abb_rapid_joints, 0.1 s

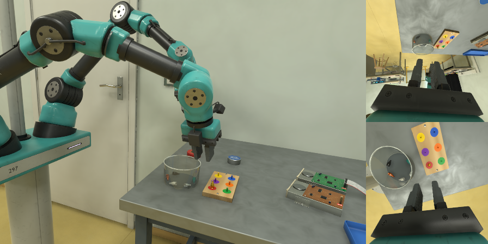R joints -13 59 58 -3 58 111, 809 -80 140, 10 32 -94, 99 -15 6, 24. L joints -7 33 93 16 39 87, 674 165 216, 25 -52 -82, 97 14 21, 22. Camera 953 -704 378, -31 92 -23, 94 33 6
T_ROB_R: MoveAbsJ [-12.8,59.2,57.6,-2.9,57.8,111.1], vmax, fine, tool0;
T_ROB_R: g_MoveTo 24.3;
T_ROB_L: MoveAbsJ [-6.9,33.1,92.8,16.0,38.8,87.5], vmax, fine, tool0;
T_ROB_L: g_MoveTo 22.1;

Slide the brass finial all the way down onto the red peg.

T_ROB_R: MoveAbsJ [-9.8,52.0,66.5,5.3,50.9,103.7], vmax, fine, tool0;
T_ROB_L: MoveAbsJ [-7.0,33.1,92.8,16.0,38.8,87.5], vmax, fine, tool0;
